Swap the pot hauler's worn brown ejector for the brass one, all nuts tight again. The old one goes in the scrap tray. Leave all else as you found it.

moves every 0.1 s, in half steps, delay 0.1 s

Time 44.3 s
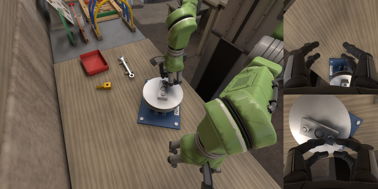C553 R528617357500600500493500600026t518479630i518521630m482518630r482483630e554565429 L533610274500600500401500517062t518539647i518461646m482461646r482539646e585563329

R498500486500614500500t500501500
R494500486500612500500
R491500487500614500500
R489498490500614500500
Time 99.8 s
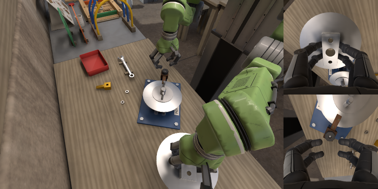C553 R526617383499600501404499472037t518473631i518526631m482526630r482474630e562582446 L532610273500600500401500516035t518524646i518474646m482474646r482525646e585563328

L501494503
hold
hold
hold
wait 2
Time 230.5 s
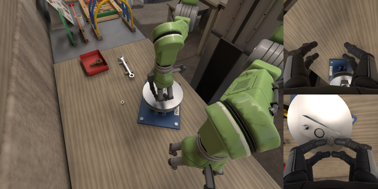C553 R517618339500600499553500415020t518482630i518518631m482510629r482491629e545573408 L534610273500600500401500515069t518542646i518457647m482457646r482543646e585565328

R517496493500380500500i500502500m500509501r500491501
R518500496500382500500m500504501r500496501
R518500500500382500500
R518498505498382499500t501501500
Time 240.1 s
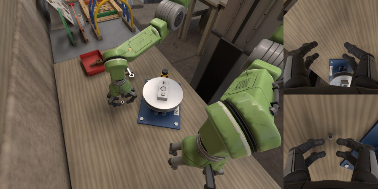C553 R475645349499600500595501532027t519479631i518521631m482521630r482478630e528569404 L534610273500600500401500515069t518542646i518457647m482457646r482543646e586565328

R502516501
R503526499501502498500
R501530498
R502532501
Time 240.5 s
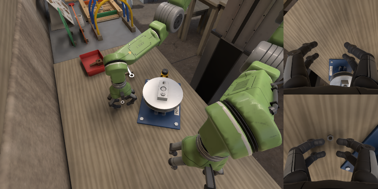C553 R475651348501600500595499531027t519479631i518521631m482521630r482478630e527570403 L534610273500600500401500515069t518542646i518457647m482457646r482543646e585566328

R499524502t500503500i500497500m500498500r500503500
R501516503t500505500i500495500m500495500r500505500
R501510503t500505500i500495500
Ri500495500m500495500r500505500
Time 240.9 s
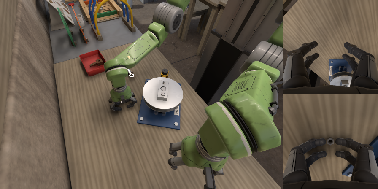C553 R475655348500600500595500531017t519484631i518517631m482517630r482483630e526570402 L534610273500600500401500515069t518542646i518457647m482457646r482543646e585566328

Rt500502500i500495500m500495500r500505500
Rt500502500i500495500m500495500r500505500
Rt500498500i500501500m500495500r500505500
Ri500501500m500495500r500505500
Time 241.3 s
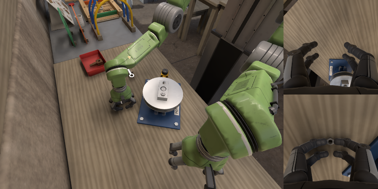C553 R475655348500600500595500531015t519484631i518515631m482512630r482488630e526570402 L534610273500600500401500515069t518542646i518457647m482457646r482543646e585566328

Rm500495500r500505500
Rm500495500r500505500
Rm500495500r500505500
Rt500502500i500498500m500499500r500501500
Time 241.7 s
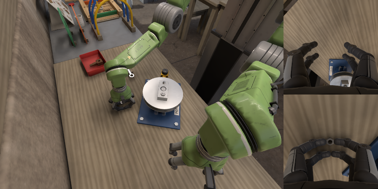C553 R475655348500600500595500531017t519483630i518515630m482507631r482493631e526570402 L534610273500600500401500515069t518542646i518457647m482457646r482543646e585566328

Rt500505499i500495498m500497498r500503498
R503498504t500507498i500491497m500493496r500507496
R503492504i500492496
R502486501t500506498
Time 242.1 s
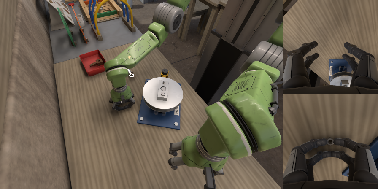C553 R475654348500600500595500531013t519485630i518514630m482506630r482494630e526571402 L534610273500600500401500515069t518542646i518457647m482457646r482543646e585566328

R502480501i500492496
R501480503
R501486503
hold
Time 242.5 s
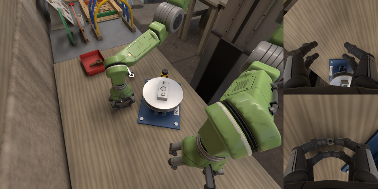C553 R475651348500600500595500531012t519486631i518514630m482506630r482494630e527571403 L534610273500600500401500515069t518542646i518457647m482457646r482543646e585566328

hold
hold
R501484503
R501466503
R504442502500496500500
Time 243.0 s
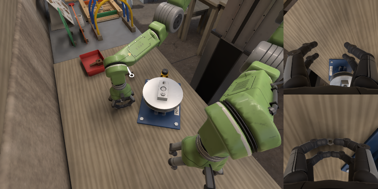C553 R475649348500600500595500531012t519486631i518514630m482506630r482494630e527570404 L534610273500600500401500515069t518542646i518457647m482457646r482543646e585566328

R511422505500490500500
R521402506500474500500
R535396511500458500500
R551404514501438498500
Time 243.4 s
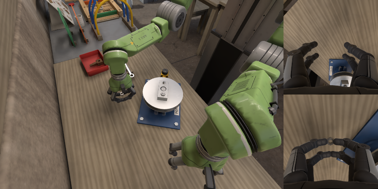C553 R479629349499600499588501547012t519486631i518514630m482506630r482494630e532569407 L534610273500600500401500515069t518542646i518457647m482457646r482543646e585566328

R563418516501422498500
R575440520501406498500
R582460523501396498500
R587474523501392498500
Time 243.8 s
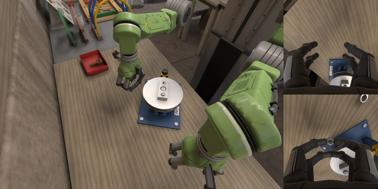C553 R494615353500600499541501591012t519486631i518514630m482506630r482494630e540567414 L534610273500600500401500515069t518542646i518457647m482457646r482543646e585566328

R587480523500390500500
R589488524500390500500
R589494524503390499500
R585500523503394499500
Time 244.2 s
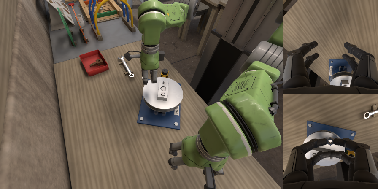C553 R513612357500600500463500593012t519486631i518514630m482506630r482494630e550565424 L534610273500600500401500515069t518542646i518457647m482457646r482543646e585566328

R577506521501404498500
R557514515499428497500
R537518512499452497500
R519518507500476500500
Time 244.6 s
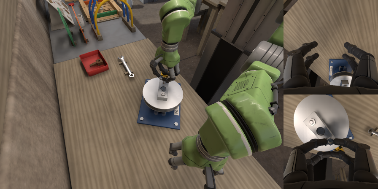C553 R525614360500600500422500562012t519486631i518514630m482506630r482494630e554564431 L534610273500600500401500515069t518542646i518457647m482457646r482543646e585566328

R507512504
R502506501
hold
Rt500506496i500493497
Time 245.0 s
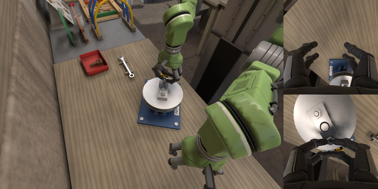C553 R526617361500600500418500557012t519486631i518514630m482506630r482494630e555565432 L534610273500600500401500515069t518542646i518457647m482457646r482543646e585566328

hold
hold
R501502503
R501506503
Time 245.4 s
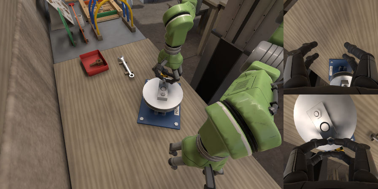C553 R526617361500600500418500557012t519486630i518514631m482506630r482494630e555565432 L534610273500600500401500515069t518542646i518457647m482457646r482543646e585566328

R501510503
R501510503
R501510503
R501508503
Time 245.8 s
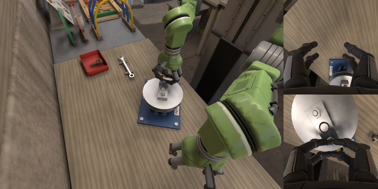C553 R526619361500600500418500557012t519486630i518514631m482506630r482494630e555566432 L534610273500600500401500515069t518542646i518457647m482457646r482543646e585566328

R501506503
hold
hold
hold
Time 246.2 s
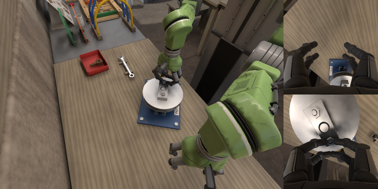C553 R526620361500600500418500557012t519486630i518514631m482506630r482494630e555566432 L534610273500600500401500515069t518542646i518457647m482457646r482543646e585566328

hold
R505500498500548500500i500491496m500493496r500507496
R511500492500596500500i500490495
R511500487500618500500m500492495r500508495
R507498486498620499500
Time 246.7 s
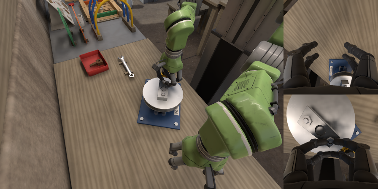C553 R528620359500600500460500592012t519486630i518514630m482506630r482494630e554568431 L534610273500600500401500515069t518542646i518457647m482457646r482543646e585566328

R503498486498618499500
R499500484501618498500
R496500485501618498500
R491498487500620500500
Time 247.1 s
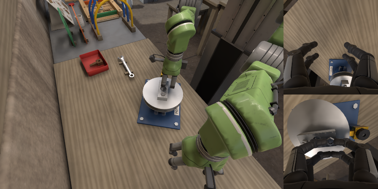C553 R528620355501600500545500589012t519486630i518514630m482506630r482494630e553572427 L534610273500600500401500515069t518542646i518457647m482457646r482543646e585566328

R487500489500620500500
R486500493500620500500
R484500496500618500500
R483498498500618500500t500505498i500493497m500494497r500506497
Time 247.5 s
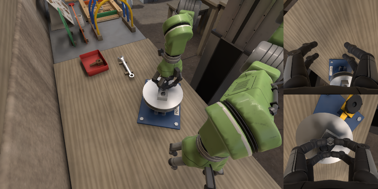C553 R524620353500600500599500511012t519486630i518514630m482506630r482494630e552574423 L534610273500600500401500515069t518542646i518457647m482457646r482543646e585566328

R482498504500620500500t500502499i500497499m500498499r500502499
R486498506500602500500t500499500i500501500m500501500r500499500
R496494503500522500500t500499500
R511488501500436500500t500498500i500501500m500502500r500498500
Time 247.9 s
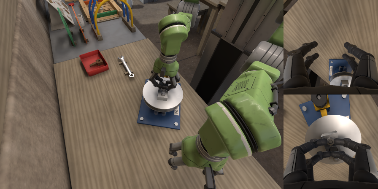C553 R522619353500600500596500471016t519485630i518516631m482507630r482493630e551576422 L534610273500600500401500515069t518542646i518457647m482457646r482543646e585566328

R517486502500398500500t500497500i500502500m500502500r500498500
R516486504500396500500t500494500i500505499m500507500r500493500
R515492505500398500500i500506499m500512500r500488500
R516496508500400500500t500498500i500503499
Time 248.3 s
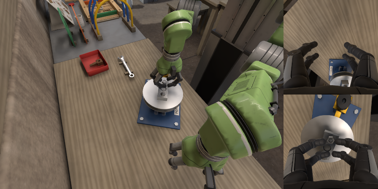C553 R526617353500600500589500545026t519479630i518521630m482516630r482484630e552573423 L534610273500600500401500515069t518542646i518457647m482457646r482543646e585566328

R514498512498400499500i500501500
R512500513498400499500e507482517 Le498502499
R509506513499402502500
R508510515499400502500t500505500i500498500m500498500r500502500
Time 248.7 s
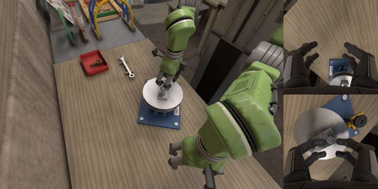C553 R528618355500600500544500590026t519479630i518521630m482520630r482480630e553570427 L534610273500600500401500515069t518542646i518457647m482457646r482543646e585566328

R506514519500394500500t500506500i500495500m500496500r500504500
R502512519500394500500m500496500r500504500
R500506513498430499500t500503500i500495500m500496500r500504500
Rt500497500i500495500m500496500r500504500
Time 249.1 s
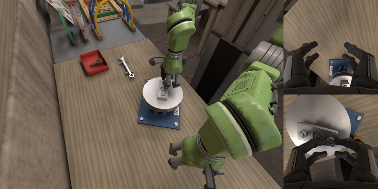C553 R528620358500600500478500598016t519485631i518516630m482516630r482484630e554568430 L534610273500600500401500515069t518542646i518457647m482457646r482543646e585566328

R501500503500496500500i500495500m500496500r500504500
Ri500501500m500496500r500504500
Rm500496500r500504500
R502500501m500496500r500504500
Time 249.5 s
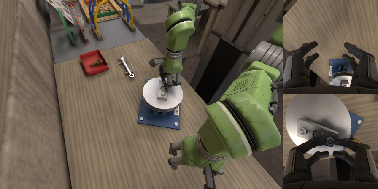C553 R528620358500600500476500597019t519481630i518516631m482511630r482489630e554568430 L534610273500600500401500515069t518542646i518457647m482457646r482543646e585566328

Rm500496500r500504500 L502498501
Rm500495500r500505500
Rm500495500r500505500
Rt500504499i500497499m500499499r500501499
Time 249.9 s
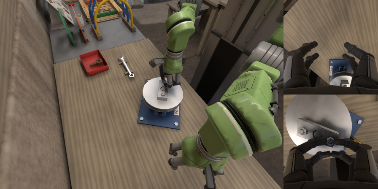C553 R528620358500600500476500597019t519481630i518516631m482507631r482493631e554568430 L534610273500600500401500515069t518542646i518457647m482457646r482543646e585566328

Rt500507498i500493497m500496497r500504497
R501498498500524500500t500508497i500490495m500492494r500508494
R500498491500568500500
R500500487500600500500t499506498i500491496m500492496r500508496
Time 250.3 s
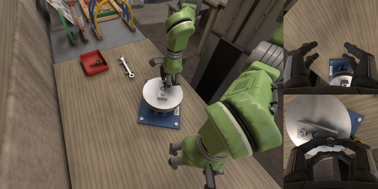C553 R528620357500600500499500600013t519485630i518514630m482506629r482494629e554569429 L534610273500600500401500515069t518542646i518457647m482457646r482543646e585566328

R496498485500608500500
R493498487500610500500
R490500488500610500500
R488500492500610500500
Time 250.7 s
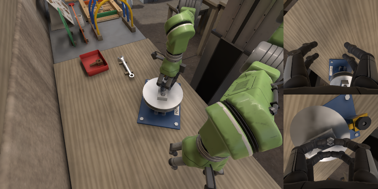C553 R527620354500600500571500570012t518486630i518514630m482506630r482494630e553572426 L534610273500600500401500515069t518542646i518457647m482457646r482543646e585566328

R486498493500610500500
R486500497500610500500
R484500501500610500500
R485500504500610500500
